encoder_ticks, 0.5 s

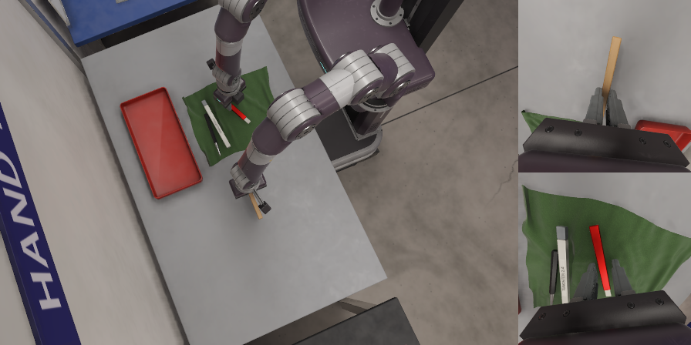R joints -26 56 15 98 -1 9 -89, 403 -24 32, 1 0 -100, -90 -43 -1, 28. L joints 12 47 24 88 0 21 -101, 460 271 73, -1 0 -100, 100 1 -1, 12. Torso joints 788. Base. Camera 514 528 1462, -7 -21 -98, -93 38 -1
1755,2690,2221,3165,2034,2155,1037,28,2180,2584,2324,3045,2049,2290,897,12,788,0,0,2048

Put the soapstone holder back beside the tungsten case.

1752,2728,2224,3133,2032,2144,1049,28,2180,2584,2324,3045,2049,2290,897,0,788,0,0,2048
